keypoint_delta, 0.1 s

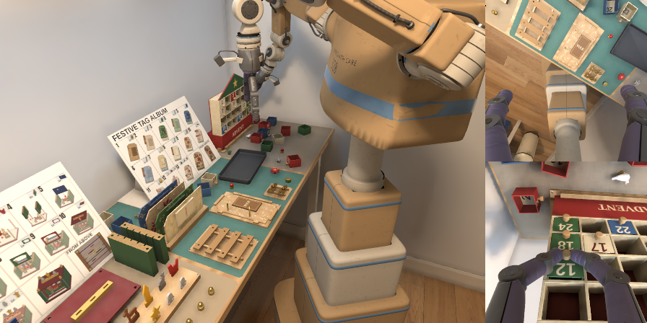R 21 502 1532, -45 87 21, -43 -1 -90, 8, tips 0 -12 146, 0 12 147. L 8 299 828, 0 100 0, -14 0 99, 126, tips 0 75 146, 0 -74 147. Base. Camera 679, -2 49 87, 100 5 0

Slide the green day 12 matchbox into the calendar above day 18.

R494499503502500505498500497t500499500i500501500 L500500500500500500500500500 B500500500
